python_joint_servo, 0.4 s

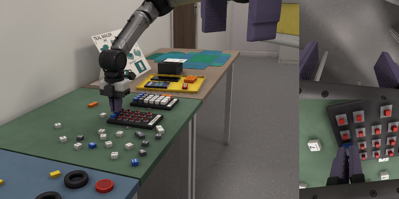R joints 72 74 -109 103 75 -56 -10, 399 -464 810, 0 0 -100, -70 72 0, 6. L joints 102 51 -85 125 105 -97 76, 401 200 1155, 0 0 -100, 0 -100 0, 94. Torso joints 362. Camera 677 563 1207, -35 -88 -33, -92 38 -4
right.servo_j([1.263, 1.294, -1.906, 1.791, 1.312, -0.983, -0.180])
right.gripper.move(0.006)
left.servo_j([1.784, 0.886, -1.480, 2.189, 1.831, -1.698, 1.327])
left.gripper.move(0.094)
torso.move(0.362)

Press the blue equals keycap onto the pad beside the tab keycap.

right.servo_j([1.307, 1.151, -1.876, 1.786, 1.320, -1.069, 0.103])
right.gripper.move(0.027)
left.servo_j([1.783, 0.885, -1.481, 2.189, 1.829, -1.697, 1.326])
torso.move(0.363)
